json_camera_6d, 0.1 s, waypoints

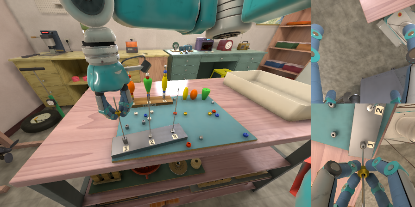R -100 21 276, 1 83 56, -31 54 -78, 14, tips 0 -13 124, 14 0 124, 0 14 124, -15 0 123. L -429 -119 61, 0 83 56, 85 -30 43, 126, tips 0 73 123, 73 0 123, 0 -73 123, -73 0 123. Base. Head -32 34. Camera 340, 0 -82 -57
{"right": {"position": [-0.100, 0.021, 0.276], "rotation": [0.950, 0.170, -0.261, -0.312, 0.538, -0.784], "gripper": 0.014, "thumb": [0.000, -0.013, 0.124], "index": [0.014, 0.000, 0.124], "middle": [0.000, 0.014, 0.124], "ring": [-0.015, 0.000, 0.123]}, "left": {"position": [-0.429, -0.119, 0.061], "rotation": [-0.526, -0.479, 0.703, 0.851, -0.297, 0.434], "gripper": 0.126, "thumb": [0.000, 0.073, 0.123], "index": [0.073, 0.000, 0.123], "middle": [0.000, -0.073, 0.123], "ring": [-0.073, 0.000, 0.123]}, "base": [0.000, 0.000, 0.000], "head": [-0.551, 0.601]}

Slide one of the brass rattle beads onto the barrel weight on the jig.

{"right": {"position": [-0.101, -0.021, 0.246], "rotation": [0.950, 0.173, -0.261, -0.313, 0.539, -0.782], "gripper": 0.025, "thumb": [0.000, -0.020, 0.124], "index": [0.020, 0.000, 0.123], "middle": [0.000, 0.021, 0.124], "ring": [-0.021, 0.000, 0.123]}, "left": {"position": [-0.429, -0.119, 0.060], "rotation": [-0.524, -0.482, 0.703, 0.852, -0.296, 0.432], "gripper": 0.126, "thumb": [0.000, 0.073, 0.123], "index": [0.073, 0.000, 0.123], "middle": [0.000, -0.073, 0.123], "ring": [-0.073, 0.000, 0.123]}, "base": [-0.001, 0.000, -0.001], "head": [-0.536, 0.599]}
